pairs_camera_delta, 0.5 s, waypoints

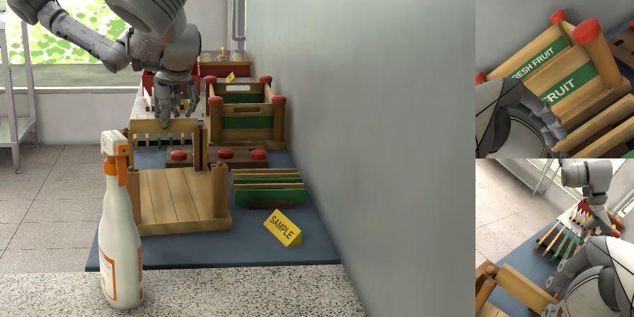R -165 -84 1427, -6 91 41, -22 -41 88, 2, tips 17 41 134, 25 60 135, 7 59 135, -11 47 60. L -156 -130 1778, 6 94 33, -99 10 -10, 13, tips 16 -36 135, 25 -65 135, 7 -65 135, -11 -44 72. Base. Camera 1336, 1 -94 -33

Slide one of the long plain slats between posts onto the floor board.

R: position x=-2 y=+7 z=+2 rotation rx=+0.7 ry=+0.6 rz=-1.8 grip=-2 thumb thumb_x=-1 thumb_y=+18 thumb_z=-7 index index_x=-1 index_y=-8 index_z=-4 middle middle_x=-1 middle_y=-8 middle_z=-3 ring ring_x=+0 ring_y=+0 ring_z=+0 | L: position x=+0 y=+0 z=+0 thumb thumb_x=+0 thumb_y=+1 thumb_z=-1 index index_x=+0 index_y=+0 index_z=+0 ring ring_x=+0 ring_y=+0 ring_z=+0 | base forward=+0 left=+0 turn_left=+0.0
